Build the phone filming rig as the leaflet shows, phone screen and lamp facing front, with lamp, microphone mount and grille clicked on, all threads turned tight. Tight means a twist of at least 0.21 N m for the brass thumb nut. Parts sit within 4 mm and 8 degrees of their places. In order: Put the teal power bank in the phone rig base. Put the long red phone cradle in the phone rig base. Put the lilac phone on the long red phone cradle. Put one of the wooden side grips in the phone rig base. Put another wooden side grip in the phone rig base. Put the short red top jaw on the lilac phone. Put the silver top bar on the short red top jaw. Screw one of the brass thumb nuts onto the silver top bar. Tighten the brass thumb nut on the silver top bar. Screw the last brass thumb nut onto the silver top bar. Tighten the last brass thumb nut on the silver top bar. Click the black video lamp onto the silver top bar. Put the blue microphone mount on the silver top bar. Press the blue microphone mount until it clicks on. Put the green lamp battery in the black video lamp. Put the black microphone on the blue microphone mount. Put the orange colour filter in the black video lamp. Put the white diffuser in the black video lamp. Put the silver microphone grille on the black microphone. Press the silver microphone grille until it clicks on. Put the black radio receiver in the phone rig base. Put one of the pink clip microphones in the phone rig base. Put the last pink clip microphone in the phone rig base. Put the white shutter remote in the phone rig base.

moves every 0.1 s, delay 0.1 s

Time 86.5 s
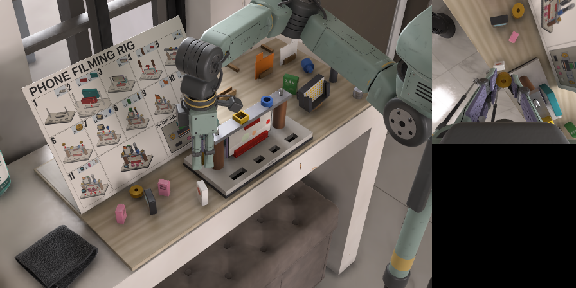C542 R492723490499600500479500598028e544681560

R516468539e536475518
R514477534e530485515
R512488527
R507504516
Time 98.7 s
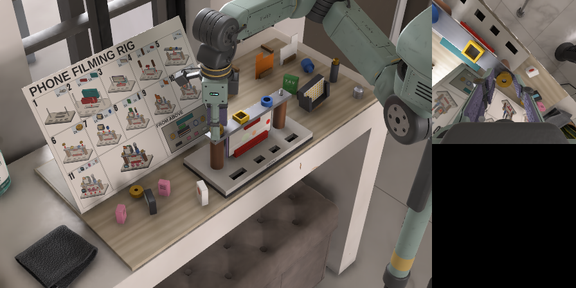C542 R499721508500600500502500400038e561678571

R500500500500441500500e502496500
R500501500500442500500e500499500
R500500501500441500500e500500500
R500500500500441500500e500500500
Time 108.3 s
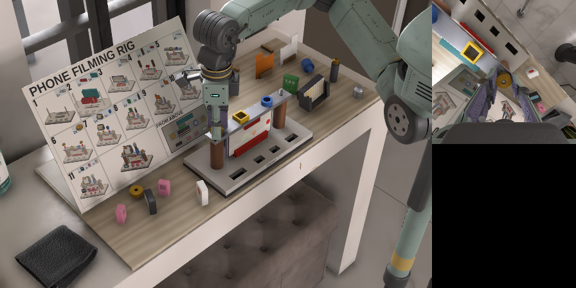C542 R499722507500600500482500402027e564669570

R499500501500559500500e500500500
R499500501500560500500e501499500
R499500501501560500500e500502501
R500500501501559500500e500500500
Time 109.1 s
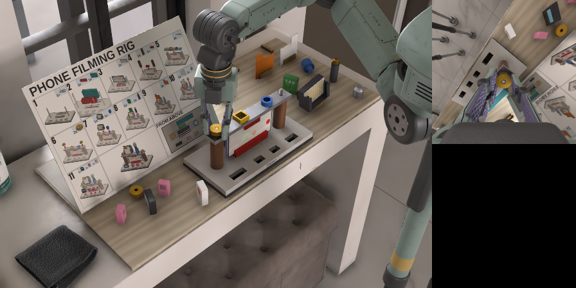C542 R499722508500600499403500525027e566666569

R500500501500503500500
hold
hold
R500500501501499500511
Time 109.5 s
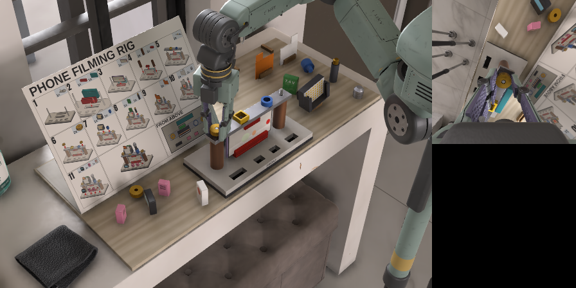C542 R499722508500600500408500539027e566664568

R500500500501495500500e498504502
R500499500500476500500
R500500500500455500500
R500500500500443500500
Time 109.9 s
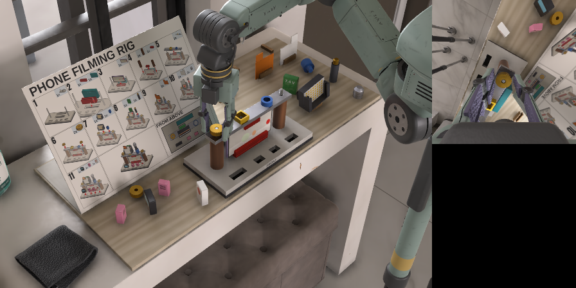C542 R499722508500600500404500526039e565666569

R500501500500441500500e491525505
R500500499500441500500
R500501500500440500500
R500500500500441500500e495510501
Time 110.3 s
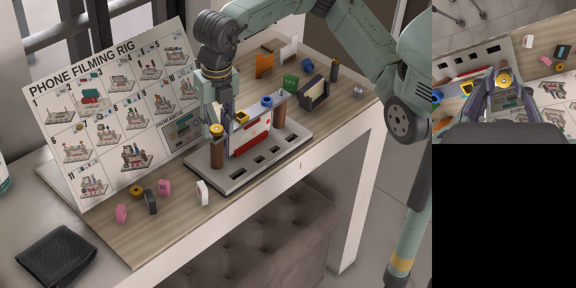C542 R499722508500600500415500448039e562675571

R500500500500442500500e498503500
R500500500500442500500
R500500500500441500500e500500500
R500500500500441500500e500497499
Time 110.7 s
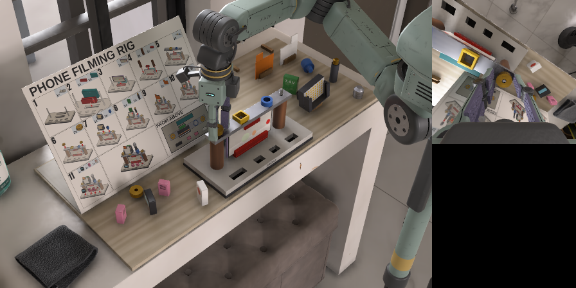C542 R499722508500600500481500402039e561679571

R501499500500442500500e502493499
R500500499500440500500
R500500500500441500500e501498500
R500501500500440500500
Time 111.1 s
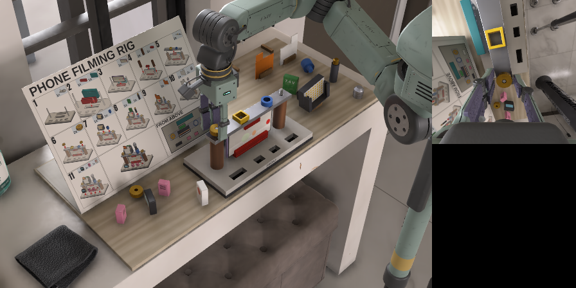C542 R499721508500600500560500420039e561678571

R500500500500441500500e501498500
R500500500500441500500e501499500
R500499501500441500500e500500500
R500500500500441500500e501498500
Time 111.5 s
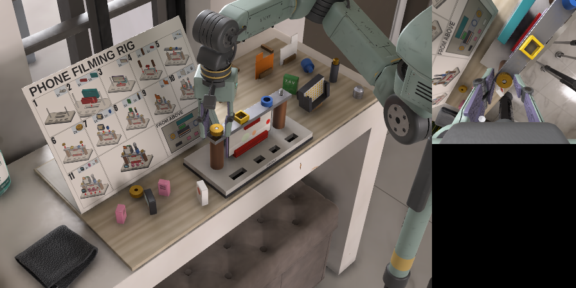C542 R499722508500600500600500492039e561678571

R500500500500441500500
R500500500500440500500e501498500
R500500499500441500500e500500500
R500500500500441500500e502494499
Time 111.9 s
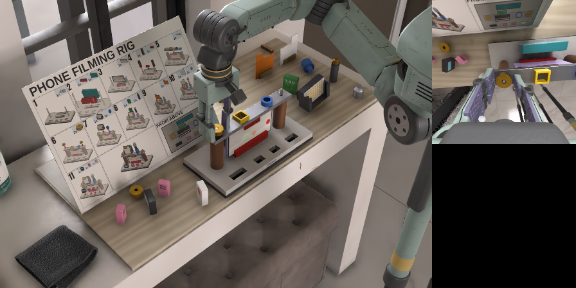C542 R499722508500600500572500569039e561679571

R500500500500441500500e500501500
R500500501500441500500e498504500
R500500500500445500481e500502501
R500500500500465500500
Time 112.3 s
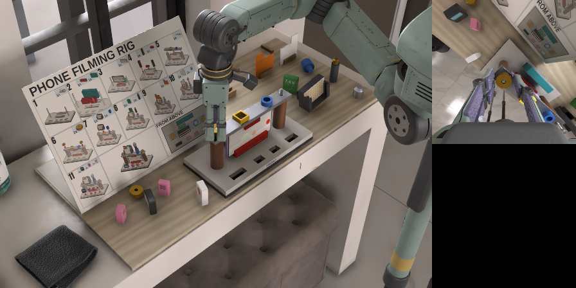C542 R499722508500600500497500600039e561679571

R500500500500488500500e502494499
R500500500500521500500
R500500500500547500500
R500500500500560500500
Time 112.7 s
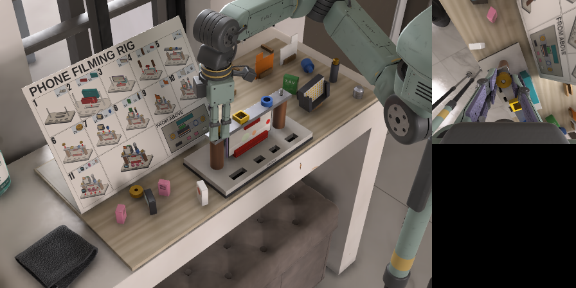C542 R499722508500600500470500595028e562676571

R500500500500562500500
R499500500500563500500e503490497
R499500500500562500500e500498499
R499500500500562500500e498502500
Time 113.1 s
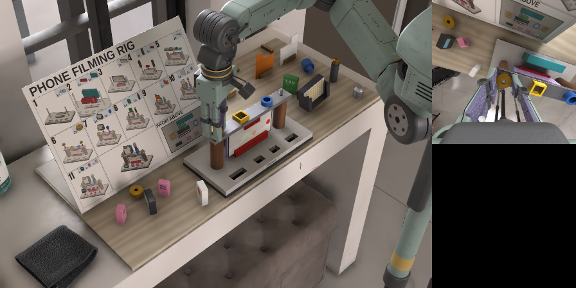C542 R499722508500600500559500580027e564669570

R499500500500563500490e499498499
R499500500500563500500e499500499
R499500500500563500500e500498499
R499500500500561500500e499500499
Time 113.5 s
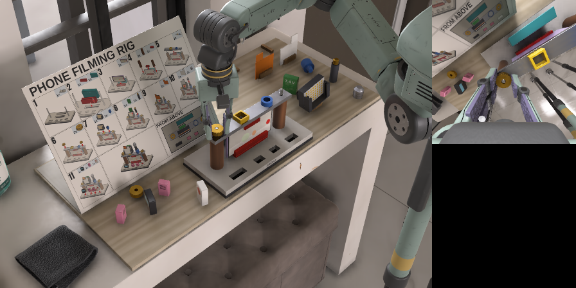C542 R499722508500600500600500505027e564669570

R499500500500562500500e497504500
R499500500500561500500e498503500
R499500500500562500500e499500499
R499500501500563500500e500498499
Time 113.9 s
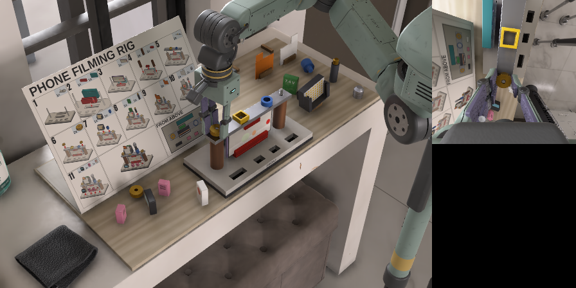C542 R499722508500600500568500427027e564670570

R499500501500563500500e498503500
R499500501500563500500e500498499
R499500501500563500500e499502500
R499500501500562500500e501497499
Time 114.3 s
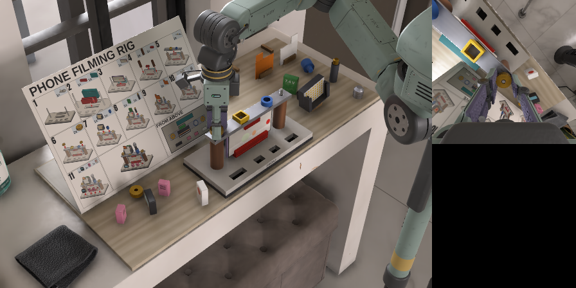C542 R499722507500600500486500401027e564669570

R500500501500558500500e499503501
R501500500500539500500e498506502
hold
hold
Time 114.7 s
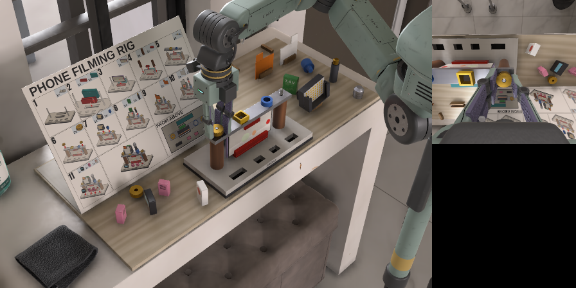C542 R499722508500600500423500436027e564670570

hold
R501500499499502500513
hold
hold
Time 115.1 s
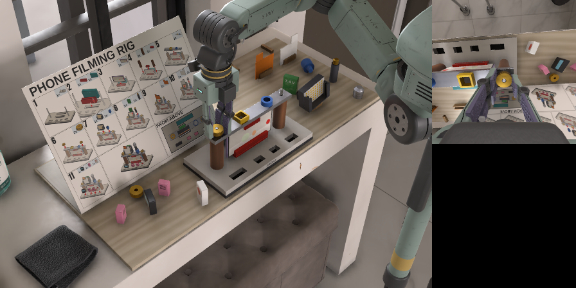C542 R499722508500600500422500438028e564671570

hold
hold
hold
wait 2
R498488499500497500500
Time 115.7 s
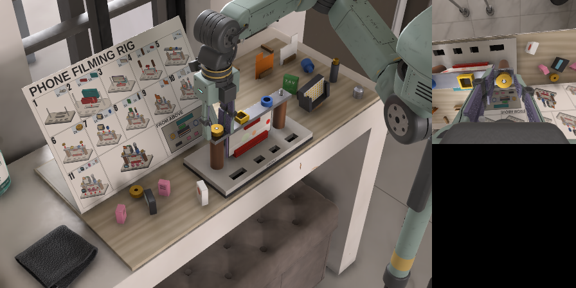C542 R499722508500600500421499439040e564671570

R496478498500492500508
R493478497500484500500
R491487496501477500500
R488494496501472500500
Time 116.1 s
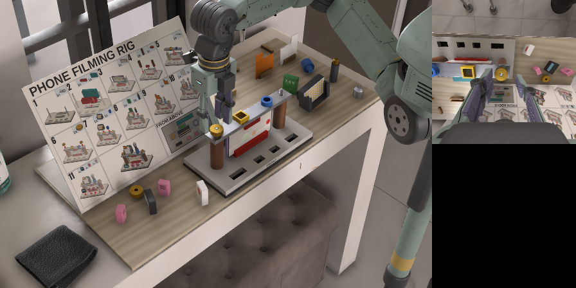C542 R497715507500600500431499427048e562669569

R487498495500469500500
R486500495500468500500
R486502494500467500500
R486503494500466500500
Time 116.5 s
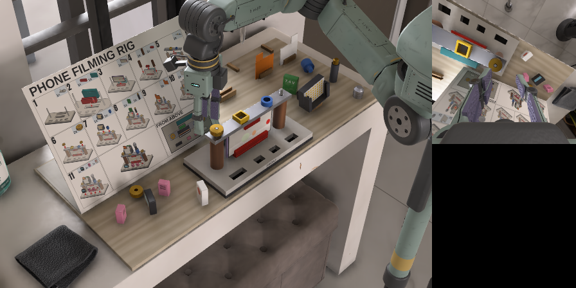C542 R491714505500600500469500405048e556672566

R486504494500465500500e486506492
R485505494500465500500e489499491
R485506494500465500500
R485506494500465501500
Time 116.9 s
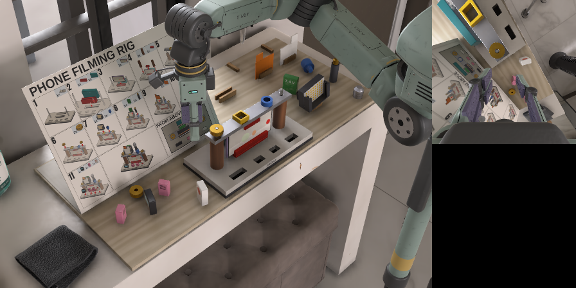C542 R486716502501600500518500402048e550675563

R485506494500464501500
R486506494500465500500e490502492
R486506494500464500500e492496491
R485506494500464501500e491499491
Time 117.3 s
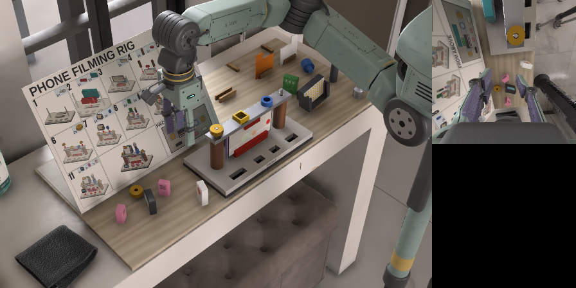C542 R480718500501600500563500423048e545677560

R485506494500464501500
R485506494500465500500
R485506494500465500500
R485506494500465500500
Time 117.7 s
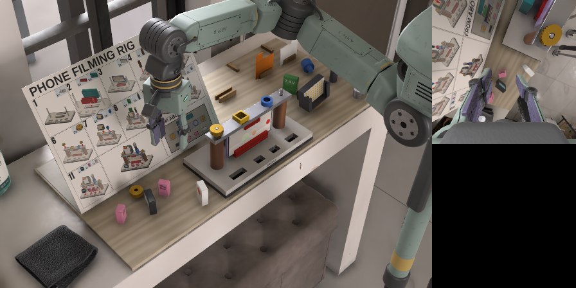C542 R473721497500600500593500463048e541679556

R486507494500464501500e492497490
R486506494500464501500e493495490
R486505494500465501500e491501490
R485506493500465500500
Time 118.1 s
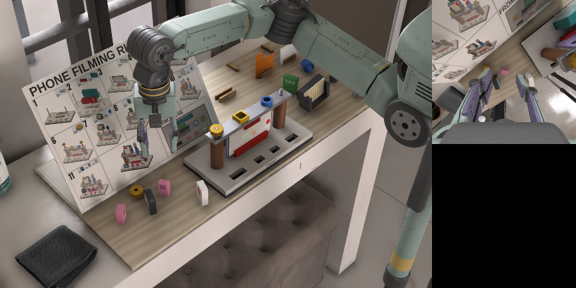C542 R467723495500600500599500513048e537679551

R485508494500465500500
R486508495500467500500
R487509495500467501500
R487511495500468501500
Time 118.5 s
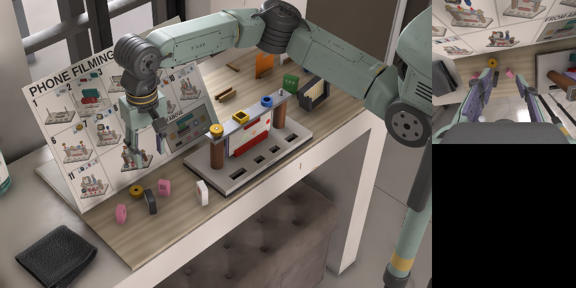C542 R461726493500600500581500559048e532682547

R488512495500470500500
R488514495500472500500
R490516495500475500500
R491520496500478501500
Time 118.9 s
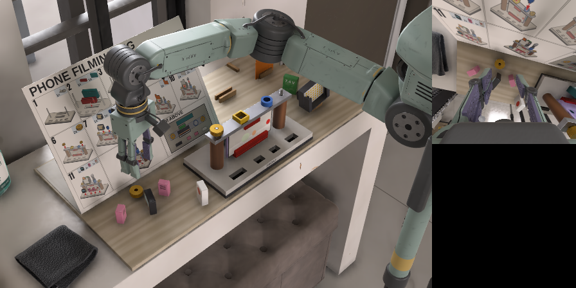C542 R456732490500600500550500586048e529686543

R493523497500482501500
R495526498500488500500
R497526499
R499517500500499500500
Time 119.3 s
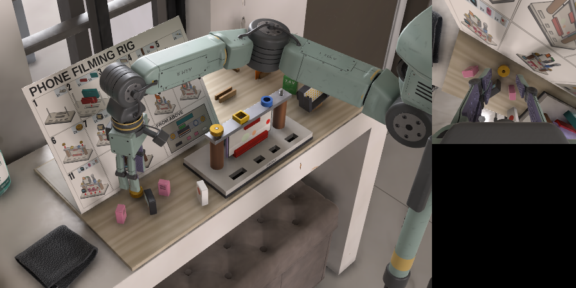C542 R454741489500600500530500595048e527691541

hold
hold
R500500500
R500502500
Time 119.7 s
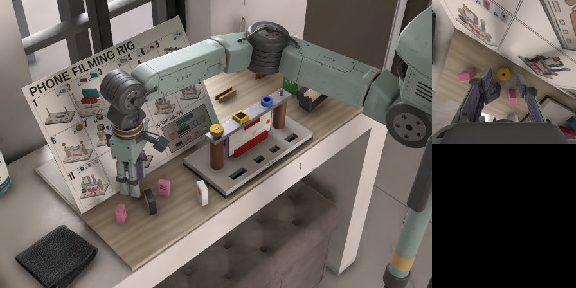C542 R454744489500600500530500596048e527693542

R500507500
R500513500
R500517500
R500516500
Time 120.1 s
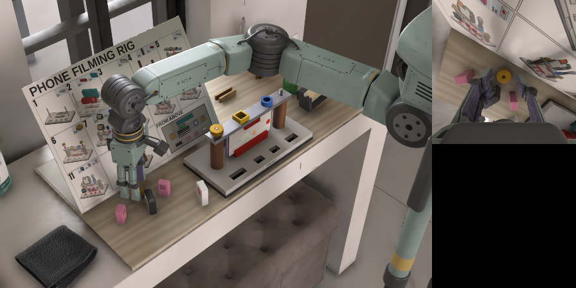C542 R453748489500600500530500595048e527694542

R500510500
hold
hold
R500500500500500500471
